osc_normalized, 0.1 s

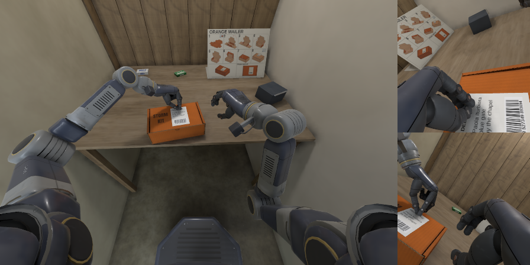R 496 -70 173, 47 36 -80, 74 33 59, 31, tips 15 23 124, 24 70 125, 6 70 125, -10 40 66, -21 39 60. L 601 99 97, -2 -29 -96, -65 73 -21, 0, tips 16 -43 122, 25 -51 126, 6 -50 125, -10 -42 60, -22 -41 55. Base. Head 0 50. Camera 111 1 496, 64 0 -77, 0 -100 0

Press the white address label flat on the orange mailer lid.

[-0.003, -0.002, 0.002, 0.000, 0.000, 0.000, 0.34, 0.000, 0.000, 0.000, 0.000, 0.000, 0.000, 0.000, 0.000, 0.000, 0.000, 0.000, 0.000, 0.000, 0.000, 0.000, 0.008, 0.002, -0.025, 0.000, 0.000, 0.000, 1.00, 0.000, 0.000, 0.000, 0.000, 0.000, 0.000, 0.000, 0.000, 0.000, 0.000, 0.000, 0.000, 0.000, 0.000, 0.000, 0.000, 0.000, 0.000, 0.000, 0.000]
